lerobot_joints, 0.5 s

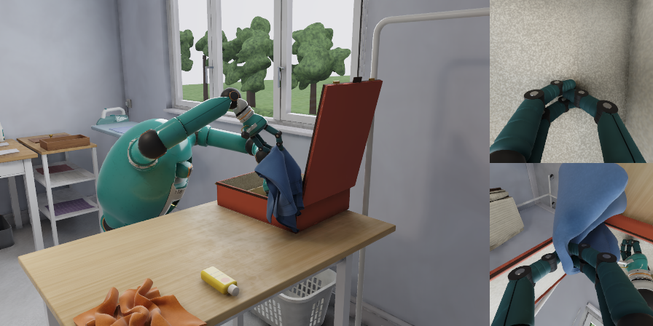R joints 121 85 -58 98 -91 79 60, 625 -263 321, 63 17 -76, -77 31 -57, 3, tips 0 -19 144, 12 -1 144, -12 3 147. L joints 105 31 -65 83 -116 79 -45, 598 -64 18, 32 -18 -93, -49 -87 0, 0, tips 0 -5 139, 12 -2 145, -12 10 137. Torso joints 355. Base. Camera 909 -1606 624, -27 93 -25, 96 28 -1
{"right_j1.pos": 120.9, "right_j2.pos": 84.7, "right_j3.pos": -57.6, "right_j4.pos": 98.4, "right_j5.pos": -91.4, "right_j6.pos": 78.8, "right_j7.pos": 59.9, "right_grip.pos": 2, "right_thumb_x.pos": 0.0, "right_thumb_y.pos": -18.7, "right_thumb_z.pos": 144.2, "right_index_x.pos": 11.5, "right_index_y.pos": -0.7, "right_index_z.pos": 144.3, "right_middle_x.pos": -11.5, "right_middle_y.pos": 2.7, "right_middle_z.pos": 146.9, "left_j1.pos": 105.1, "left_j2.pos": 30.8, "left_j3.pos": -65.3, "left_j4.pos": 83.2, "left_j5.pos": -116.3, "left_j6.pos": 79.3, "left_j7.pos": -45.2, "left_grip.pos": 0, "left_thumb_x.pos": 0.0, "left_thumb_y.pos": -4.7, "left_thumb_z.pos": 139.1, "left_index_x.pos": 11.5, "left_index_y.pos": -2.0, "left_index_z.pos": 145.0, "left_middle_x.pos": -11.5, "left_middle_y.pos": 10.5, "left_middle_z.pos": 136.8, "t1.pos": 355.0, "forward.pos": 0.0, "left.pos": 0.0, "turn_left.pos": 0.0}

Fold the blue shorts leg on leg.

{"right_j1.pos": 122.6, "right_j2.pos": 83.5, "right_j3.pos": -56.9, "right_j4.pos": 96.0, "right_j5.pos": -91.1, "right_j6.pos": 80.5, "right_j7.pos": 58.9, "right_grip.pos": 0, "right_thumb_x.pos": 0.0, "right_thumb_y.pos": 6.3, "right_thumb_z.pos": 131.9, "right_index_x.pos": 11.5, "right_index_y.pos": -17.9, "right_index_z.pos": 134.6, "right_middle_x.pos": -11.5, "right_middle_y.pos": -18.6, "right_middle_z.pos": 133.7, "left_j1.pos": 103.8, "left_j2.pos": 30.2, "left_j3.pos": -66.6, "left_j4.pos": 82.2, "left_j5.pos": -117.1, "left_j6.pos": 78.4, "left_j7.pos": -45.5, "left_grip.pos": 0, "left_thumb_x.pos": 0.0, "left_thumb_y.pos": -0.7, "left_thumb_z.pos": 143.1, "left_index_x.pos": 11.5, "left_index_y.pos": -0.9, "left_index_z.pos": 145.0, "left_middle_x.pos": -11.5, "left_middle_y.pos": 0.5, "left_middle_z.pos": 144.8, "t1.pos": 354.6, "forward.pos": 0.0, "left.pos": 0.0, "turn_left.pos": 0.0}
